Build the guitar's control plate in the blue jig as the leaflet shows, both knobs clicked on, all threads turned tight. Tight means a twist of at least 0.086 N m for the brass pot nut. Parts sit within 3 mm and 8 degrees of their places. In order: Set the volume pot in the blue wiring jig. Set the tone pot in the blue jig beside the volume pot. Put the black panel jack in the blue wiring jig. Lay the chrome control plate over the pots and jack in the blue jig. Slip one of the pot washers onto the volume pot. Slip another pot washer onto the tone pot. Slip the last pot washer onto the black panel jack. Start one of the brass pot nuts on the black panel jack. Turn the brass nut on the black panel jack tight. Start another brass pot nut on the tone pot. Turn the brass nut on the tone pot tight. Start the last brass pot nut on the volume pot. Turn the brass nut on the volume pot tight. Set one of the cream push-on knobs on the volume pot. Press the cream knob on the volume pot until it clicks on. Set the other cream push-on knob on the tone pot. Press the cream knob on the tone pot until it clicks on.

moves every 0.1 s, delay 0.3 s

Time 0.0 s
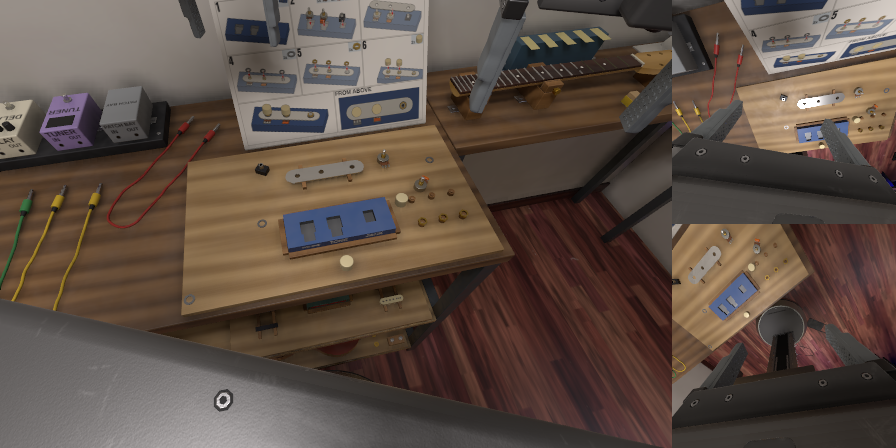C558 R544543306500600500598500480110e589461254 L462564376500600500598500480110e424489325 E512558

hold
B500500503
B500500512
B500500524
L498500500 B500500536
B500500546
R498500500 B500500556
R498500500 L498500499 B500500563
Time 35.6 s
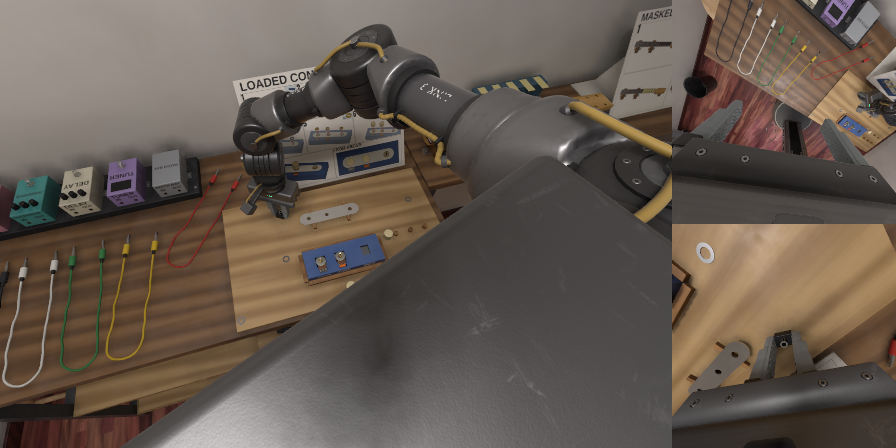C560 R463680362500600500404500528023e513575359 L370564303500600500581500558110e381488241 E464560

R531484484499516500500
R540491480499521500500
R544496478500523500500
R544498478500523500500e539504507
R543498478499524500500e538501506
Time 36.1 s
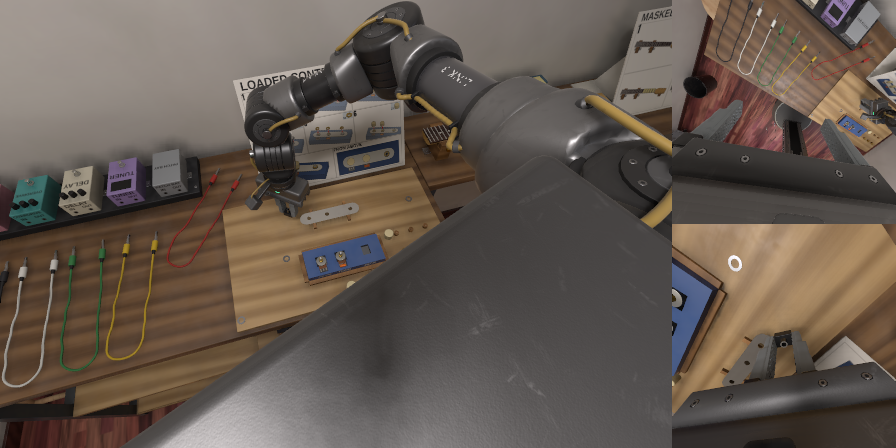C560 R472671358500600500410500543023e522570364 L370564303500600500581500558110e382488241 E464560

R542498478499524500500
R543498478500523500500
R543498478500523499500
R543498478499523499500
R541499479499522500500
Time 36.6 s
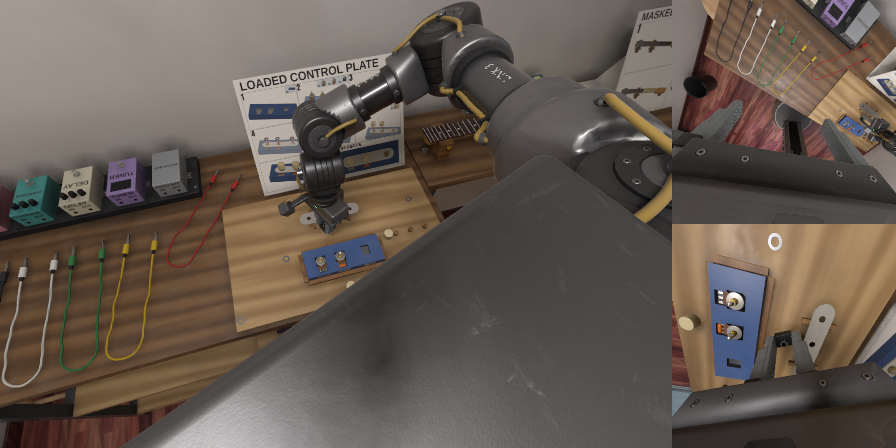C560 R495670346499600500437499577023e543572368 L370564303500600500581500558110e382488241 E464560

R536501482500519500500
R523506488500512500500
R511510494500506499500
R503508498
hold
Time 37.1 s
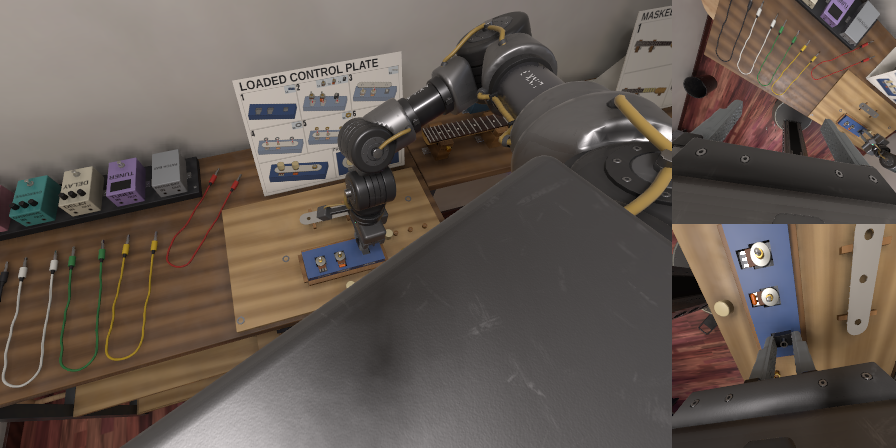C560 R516670335500600500470499595023e561574366 L370563303500600500581500558110e381488241 E464560

hold
hold
hold
hold
hold
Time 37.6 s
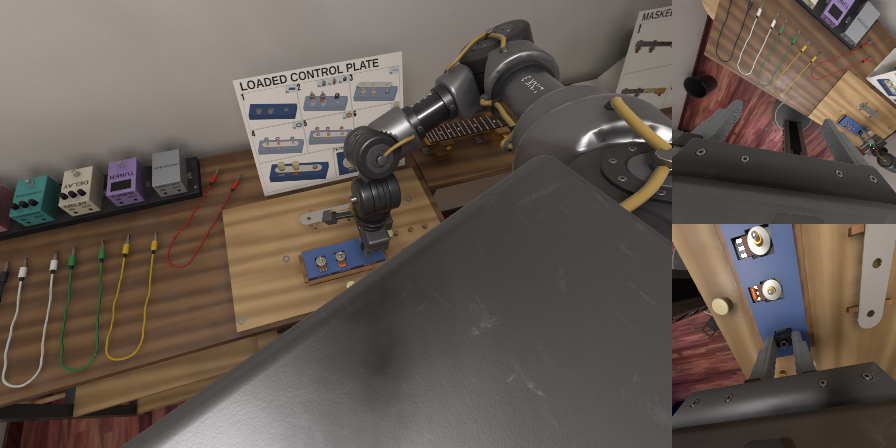C560 R517672334500600500473500596023e563577365 L370564303500600500581500558110e382488241 E464560

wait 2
R500500500
R500501500499500501500
R500502499496500502500
R500503499494501503500
R499504499494501504500
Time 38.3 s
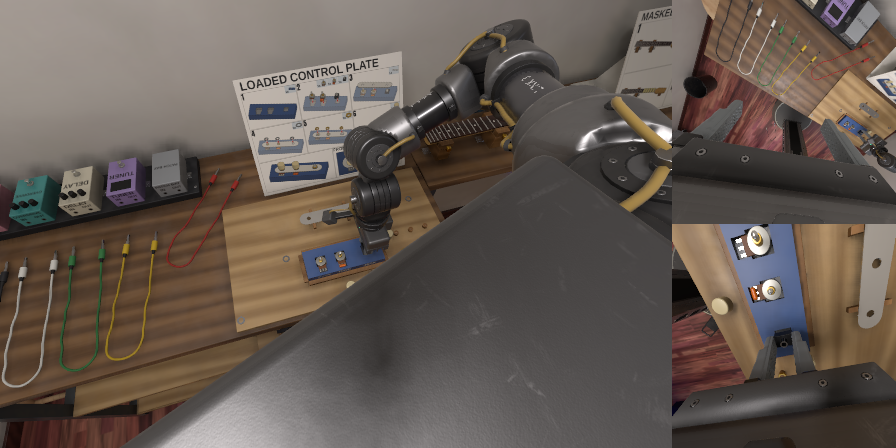C560 R517672335500600500473500596023e563577365 L370564303500600500581500558110e382488241 E464560

R500504500495500504500
hold
R501501501
R501501501
R501501502
